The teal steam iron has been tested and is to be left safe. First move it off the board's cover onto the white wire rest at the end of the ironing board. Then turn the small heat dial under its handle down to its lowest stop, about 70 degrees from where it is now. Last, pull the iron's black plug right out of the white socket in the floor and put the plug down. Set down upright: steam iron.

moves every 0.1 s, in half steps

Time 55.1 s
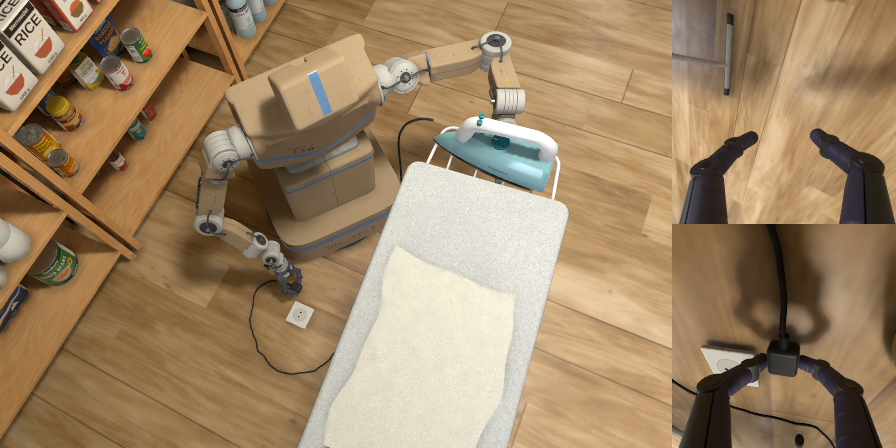C566 R411990401522594474544514589029t500475646i500521645e358881429 L590890455502596472508527596060t500539646i500462647e586823526

hold
R499502502t500515495i500479493
R500498500500500500500t500500501i500499500
R500498500t500498500i500502500
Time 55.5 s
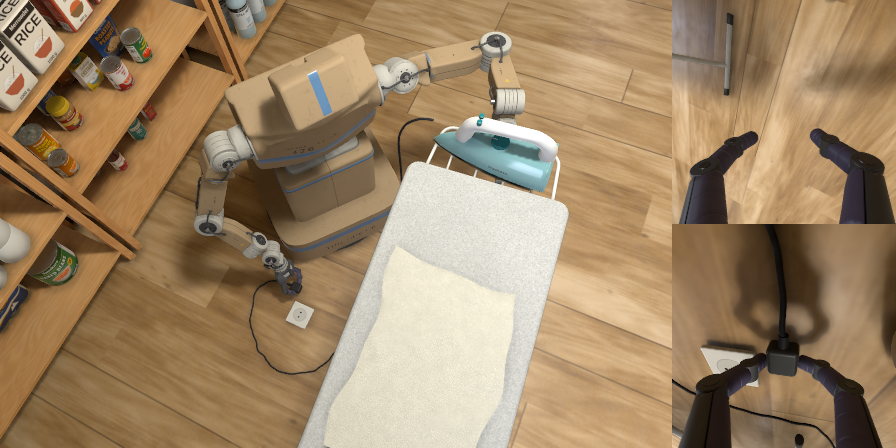C566 R411990401522594474544514589032t500473646i500522646e358881429 L589890455502596472508527596060t500539646i500462647e586823526

R500498500t500496500i500504500
Rt500490499i500511500
Rt500483499i500520500
Rt500489500i500515501
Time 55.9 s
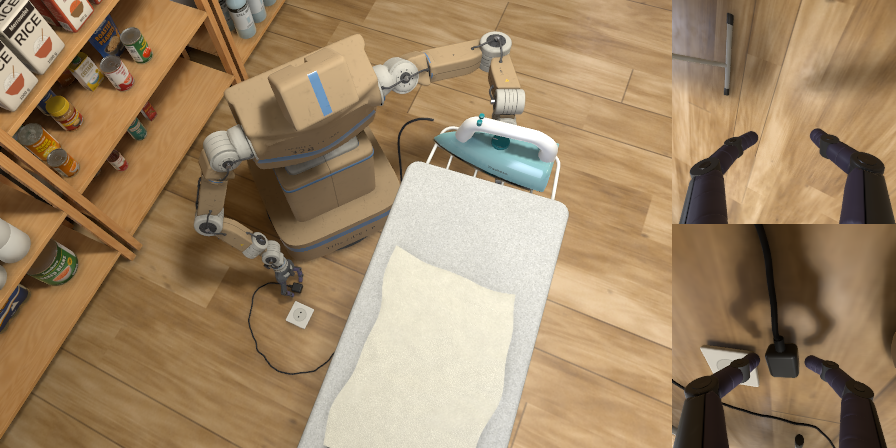C566 R411990401522594474544514589059t500461645i500536646e358881429 L590890455502596472508527596060t500539646i500462647e586823526

R500494500i500509501
R498484501
R495468505
R493450509
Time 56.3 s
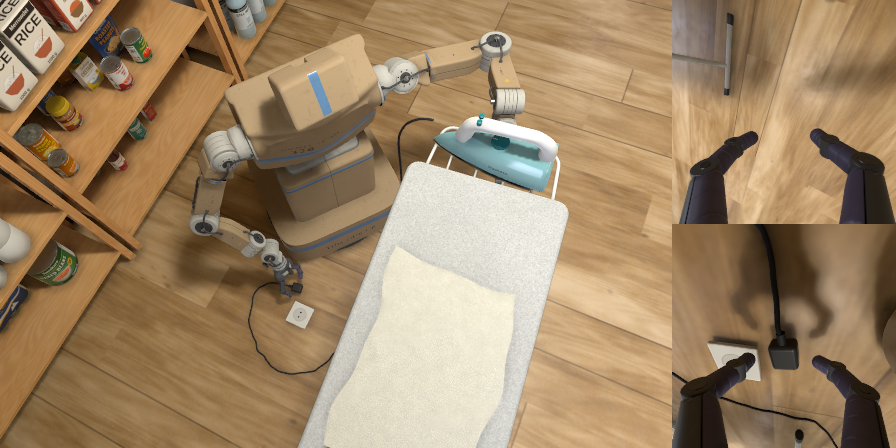C566 R410985402522594474544514589066t500458646i500541647e355880428 L590890455502596472508527596060t500539646i500462647e586823526

R493434510
R491424510
R489418509
R490422512
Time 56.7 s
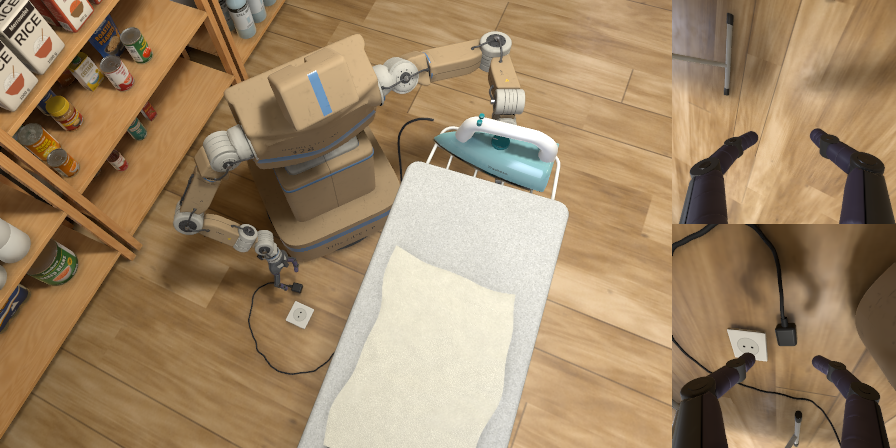C566 R408970404522594474544514589066t500458646i500541647e344873427 L589890455502596472508527596060t500539646i500462647e586823526

R491426510
R494442507
R495460505
R497478503
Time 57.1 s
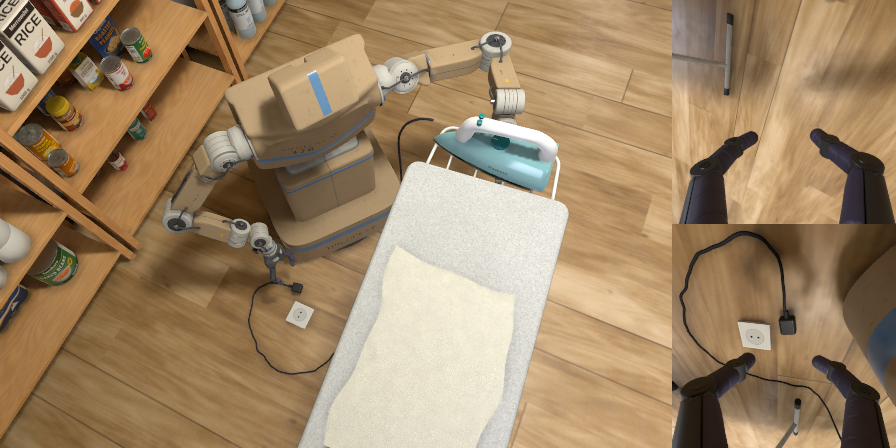C566 R407959405522594474544514589066t500458646i500541647e338867426 L589890455502596472508527596060t500539646i500462647e586823526

hold
hold
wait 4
R502500501
hold
